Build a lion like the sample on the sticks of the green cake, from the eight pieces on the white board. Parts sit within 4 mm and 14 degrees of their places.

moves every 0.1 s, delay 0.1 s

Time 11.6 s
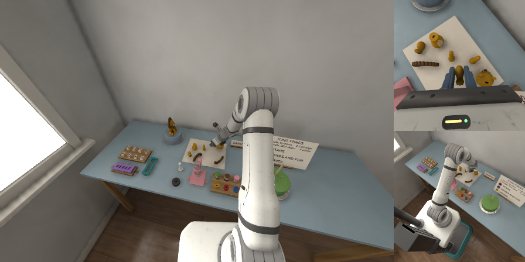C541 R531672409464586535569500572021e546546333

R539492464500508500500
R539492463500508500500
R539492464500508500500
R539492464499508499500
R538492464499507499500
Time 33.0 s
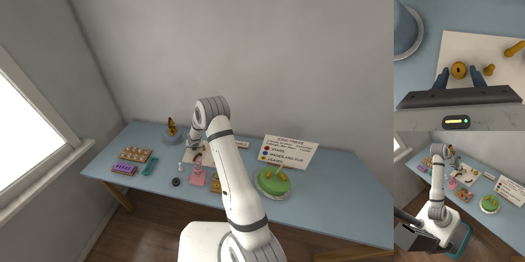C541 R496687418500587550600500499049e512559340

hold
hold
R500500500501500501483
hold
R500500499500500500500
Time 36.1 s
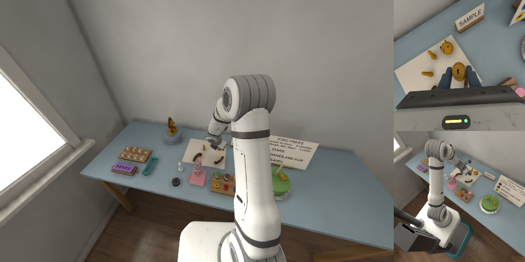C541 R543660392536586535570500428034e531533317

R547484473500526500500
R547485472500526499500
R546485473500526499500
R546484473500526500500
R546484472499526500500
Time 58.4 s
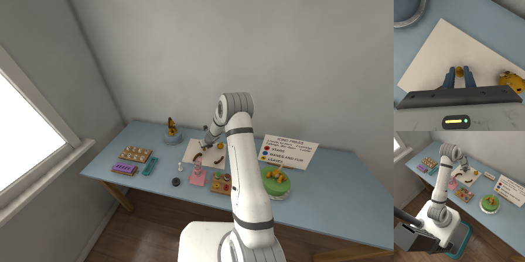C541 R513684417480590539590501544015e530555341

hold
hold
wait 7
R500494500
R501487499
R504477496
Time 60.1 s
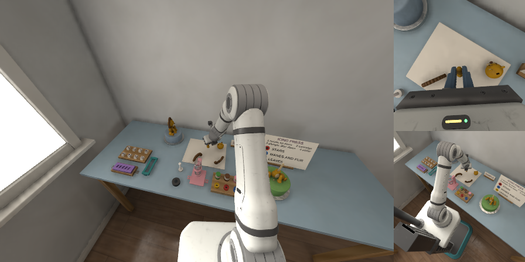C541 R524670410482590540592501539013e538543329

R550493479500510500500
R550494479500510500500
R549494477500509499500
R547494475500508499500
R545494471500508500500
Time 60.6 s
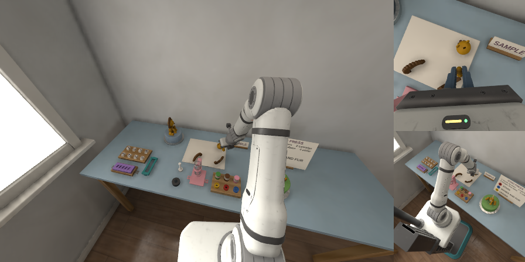C541 R551666399489590543597501522013e550536320

R542495468499508500500
R539495465499508499500
R537495462500507499500
R535495459500507500500
R533496457500507500500
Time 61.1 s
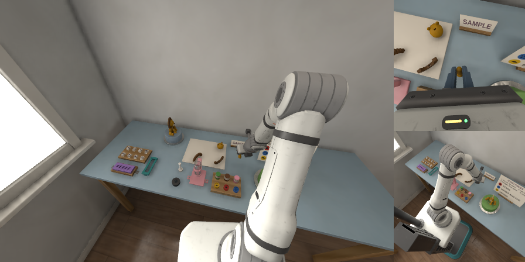C541 R573663380496590544600501508013e559530308

R530496456500507500500
R529495456500507499500
R528495455500507499500
R528496455499507500500
R531497457499506500500
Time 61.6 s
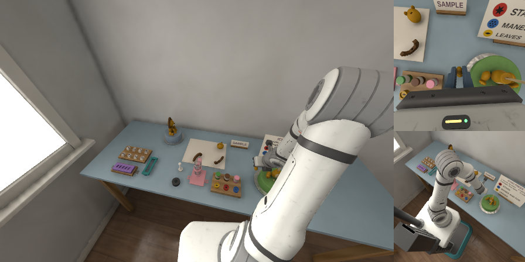C541 R590660356502589545600501495013e564525294

R534498461500505500500
R534502472500504500500
R532507483
R524508495
R514507502
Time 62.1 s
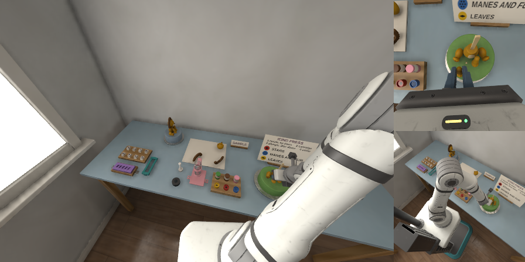C541 R607662340504589545599501488013e573526288

R506504503
hold
hold
hold
hold
hold
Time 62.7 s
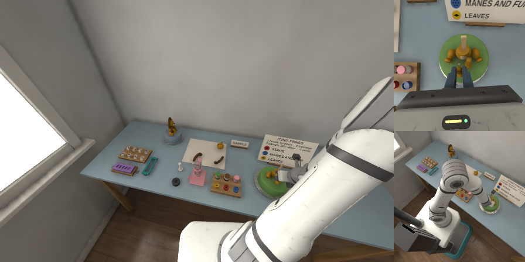C541 R610663341505590544599501488013e574527290

R499500500
hold
hold
hold
R500500505499499500500
R501502510499498500500
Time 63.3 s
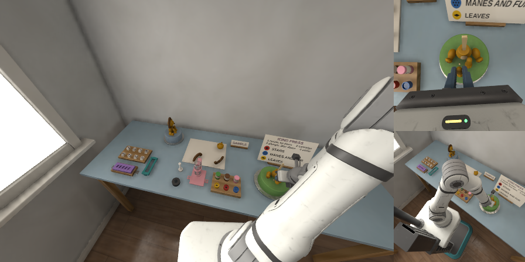C541 R610663341505590544599501488013e574527290

R502504513499498500500
R502504513
R501505508500499500500
R500506503
R500507500
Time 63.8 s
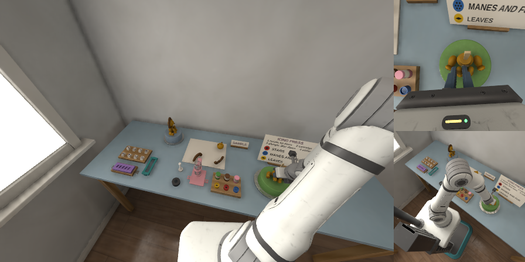C541 R610666347503590543600500491013e577530294

R500507500
R500506500
R500504500
hold
hold
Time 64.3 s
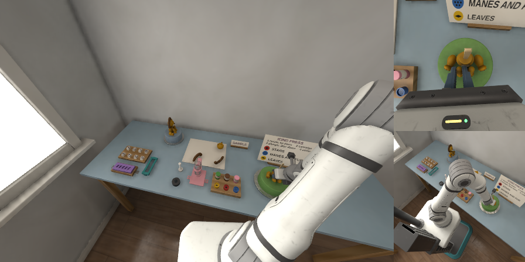C541 R610668347504590543600500491013e578531296

hold
R500501500500500500506
hold
hold
hold
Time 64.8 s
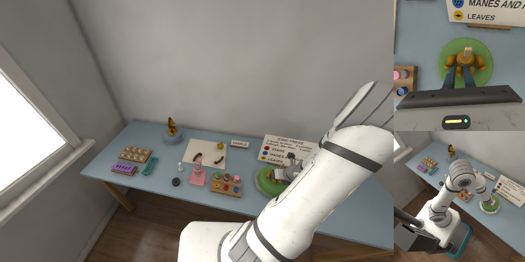C541 R610669347504590543600500491019e579531296

hold
hold
R500495498
R499489496
R497481492
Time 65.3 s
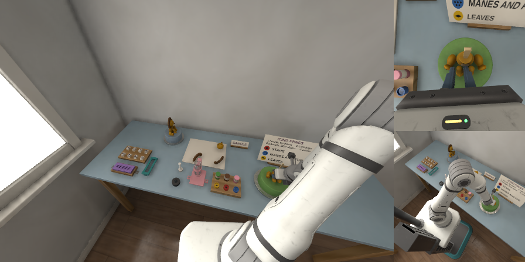C541 R610666346504590543600500491019e577530294

R494476491500499500509
R486481496499495499500
R479491504499489498500
R477499510498481496500
R478503510497474494500
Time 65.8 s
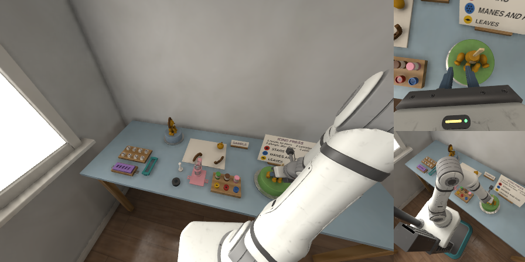C541 R602659346500591542600497508028e568525289

R481504509497471492500
R484504508497470492500
R485503507497470492500
R486503506498471492500
R486503506498471492500
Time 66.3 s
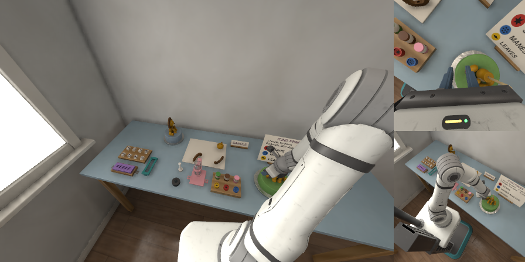C541 R593661350493594535579484560028e566526294

R487503506498470492500
R487503506498470492500
R487503506498470492500
R487503506498470493500
R487503506498470493500
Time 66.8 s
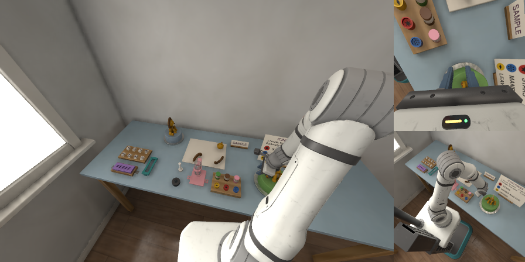C541 R585663353490596526531478593028e564527298

R488503506498470493500
R487503505498470493500
R487503505499471493500
R488502506499471493500
R488502506498470493500
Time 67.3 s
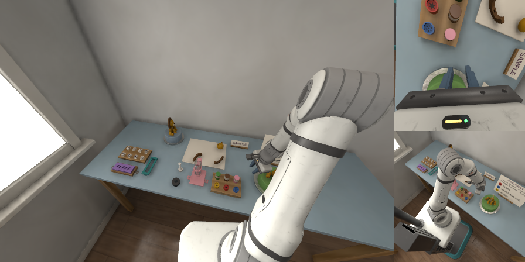C541 R579664356491598518479480596028e561528302

R488503506498470494500
R488503506498470494500
R489503506498470494500
R489502506498470493500
R489502506498470493500
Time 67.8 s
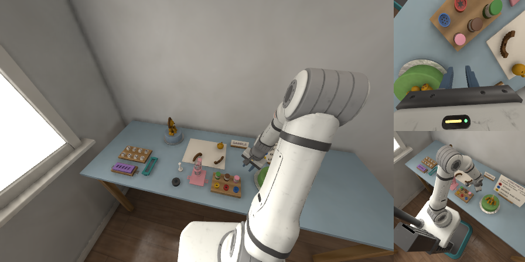C541 R572666360497599510424491564028e556529307

R488502506498470494500
R488503506498470494500
R489503507497470494500
R489503507497470494500
R489503507497470494500
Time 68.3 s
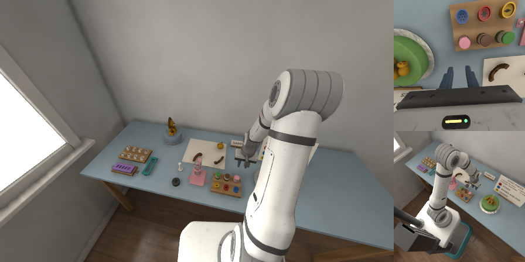C541 R566667363504600505402503518028e552530311

R489502506497470494500
R489502507497470494500
R489502507497470494500
R489502507497470494500
R488502507497470494500
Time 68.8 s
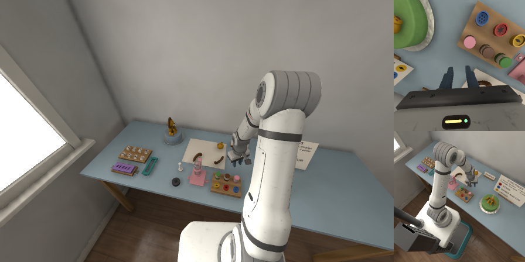C541 R559669367514599505412515456028e545532315

R488502508496470493500
R489502508496471493500
R489503508496471493500
R489503507496470493500
R488502508495470493500
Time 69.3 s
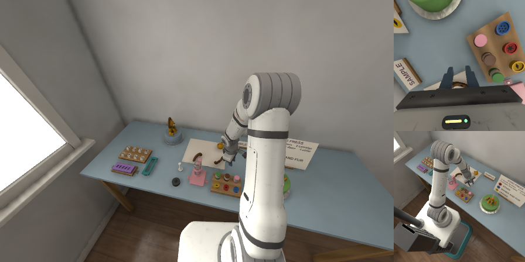C541 R553670371524597508452519414028e539534318

R488502508495471493500
R488502508496471493500
R488502509496471493500
R488502509495471492500
R488502509495471491500
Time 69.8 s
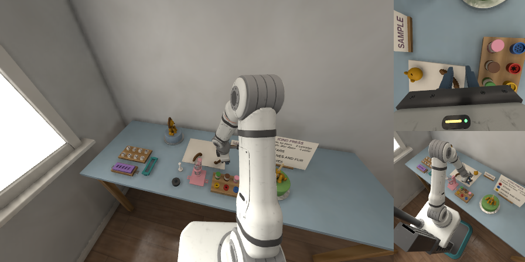C541 R546672376531594515508513401028e533536321

R486502510495470492500
R485503510495471492500
R483504511496474493500
R481503512497478494500
R484502510499486496500
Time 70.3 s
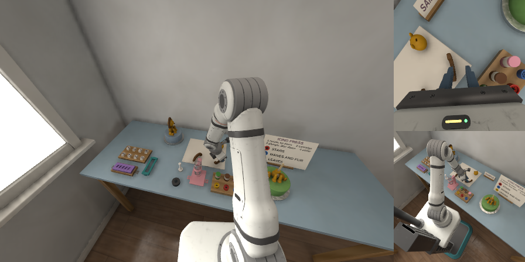C541 R538673381535591524553502415028e527538323

R488502507500493498500
R493502504
hold
hold
R501499500
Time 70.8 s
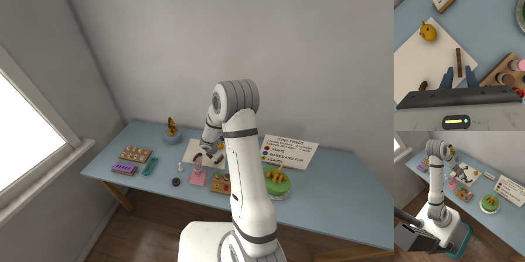C541 R534674384535590527562500421028e524540324

hold
R500500500500500500496
R501504501
R502510502
R504519504500500501500
R506525505
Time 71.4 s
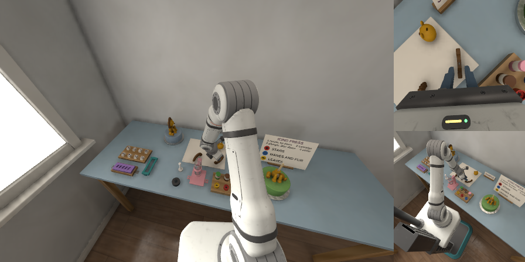C541 R534676384535590527562500421024e524541326

R506526505
R505523504
R504517503
R502510502
R501505501
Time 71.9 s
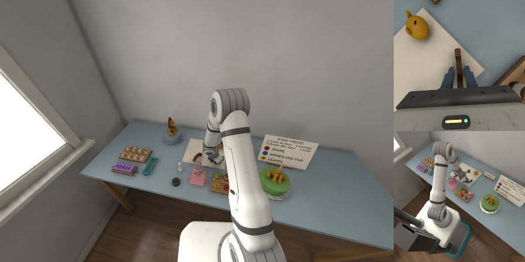C541 R537689387534590527561500421024e524551336

hold
hold
R500499500500500500487
hold
hold
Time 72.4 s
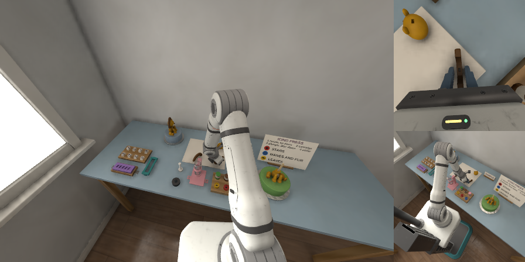C541 R537690387534590527561500421018e524551336

hold
hold
hold
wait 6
R500495500
R500489499
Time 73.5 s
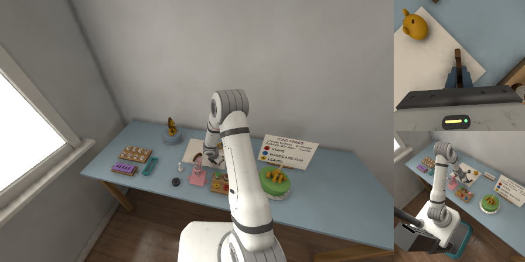C541 R537690387534590527561500421011e524551336

R503479498
R507471497500501500500
R518467493500505500500
R529468488500510500500
R537472484500514500500
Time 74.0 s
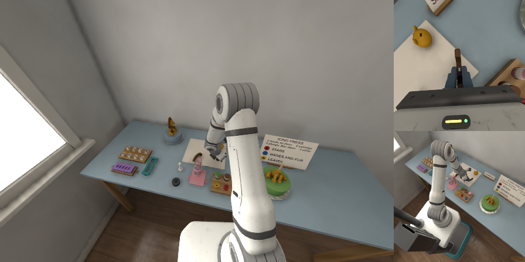C541 R543676385535590525557500418011e530540326

R541477482500516500500
R543478482500516499500
R543479482500516499500
R542478481500516499500
R542478482500517500500
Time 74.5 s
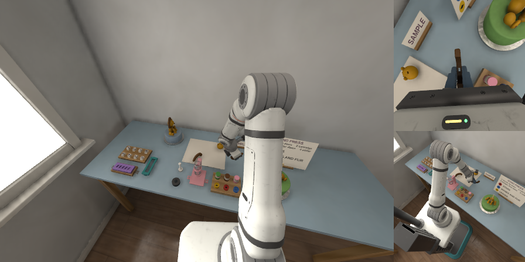C541 R565663376541590514531501405011e541532315

R542478482500517500500
R542479482500516499500
R542479482500516499500
R542478482499516499500
R542478482499515499500
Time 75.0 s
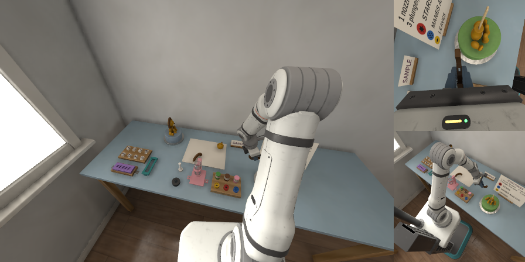C541 R589652366544590501500501400011e550527306

R540479483500514500500
R535482484500509500500
R530484488500504499500
R521489492
R512494495
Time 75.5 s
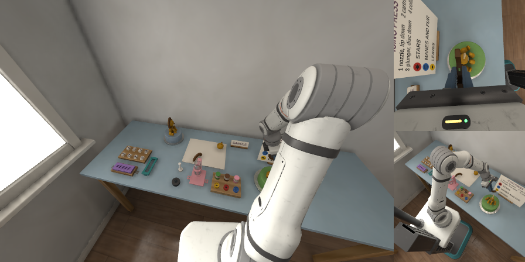C541 R608642358544590493483501401011e556525299

R505497498
hold
hold
R500500500
hold
R503500497500501500500
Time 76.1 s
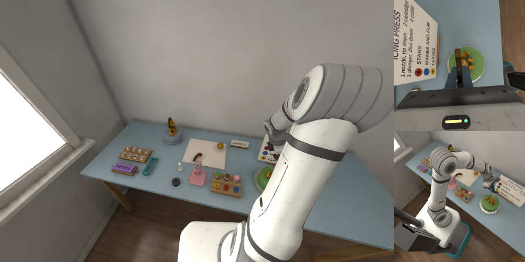C541 R610641357544590493483501401011e556525299

R506501494
R508502492500501501500
R508504491
R506505494500501500500
R503506497
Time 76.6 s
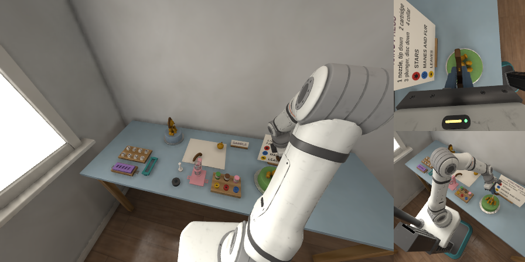C541 R614642354543590492482500402011e558525298

R501506499
R500505500
R500504500
R500503500
R500502500
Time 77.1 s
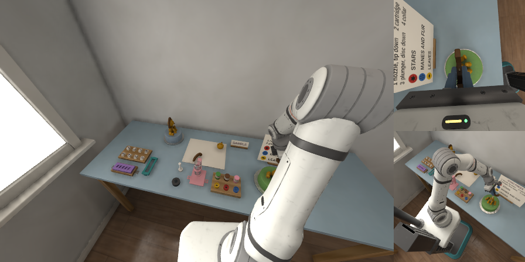C541 R614645353543590492481501402011e559526300

hold
hold
R500504500
R500508500
R500511500
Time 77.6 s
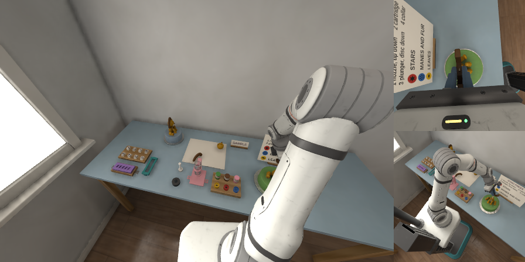C541 R614646353543590492481501402011e559527301

R500513499
R500517499
R500520499
R500522499
R500521499
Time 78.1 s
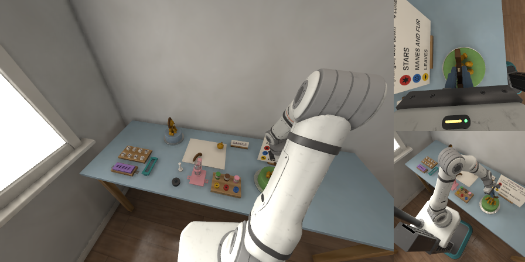C541 R614654353543590492481501402011e562529305

R500515499
R500508499
hold
hold
hold
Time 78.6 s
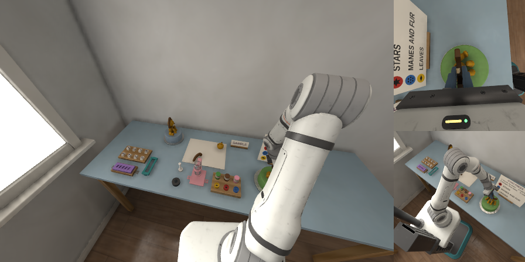C541 R614661353543590492481501402011e564532310

R500500500499500500508
hold
hold
R500499500
hold
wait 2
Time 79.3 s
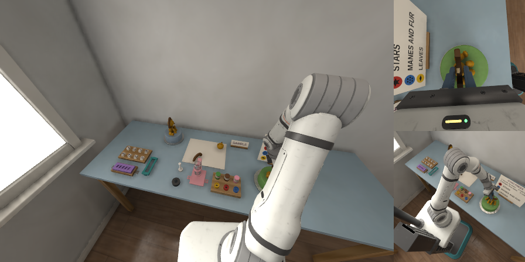C541 R614661353543590492481500402019e564532310

R498495500
R494488501
R488478503
R482471507500500500540
R475471515500502500540
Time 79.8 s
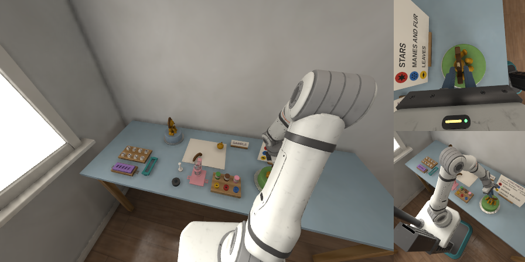C541 R609652355543590492481500402019e559528305

R470478522500504500540
R466491530500507500540
R465502536500510500540
R465508539500511500500
R465510540500512501500
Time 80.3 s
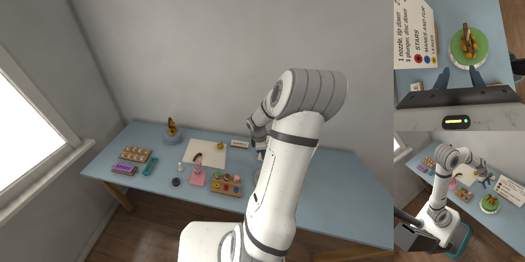C541 R593648369542590487469500405051e552530310

R464510539500512501500
R465511539500512500500
R465511540501512500500
R465510539501512500500
R465510539500511500500
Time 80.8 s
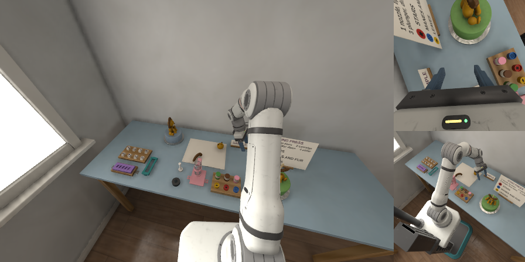C541 R571654392537590477446500416068e544545332

R464511539500511500500
R464515539500512500500
R466518537500512500500
R467522535501512500500
R468525534501511500500
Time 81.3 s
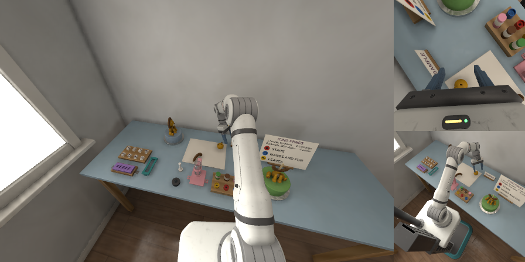C541 R551663413531590468429500430068e536567349

R472526529501508501500
R477525524501505501500
R485518516
R491512509500501500500
R496505504
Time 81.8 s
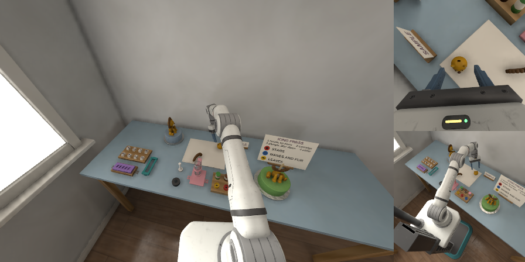C541 R540674424528590466423500436068e531587358

hold
hold
hold
hold
R502503498500500500495
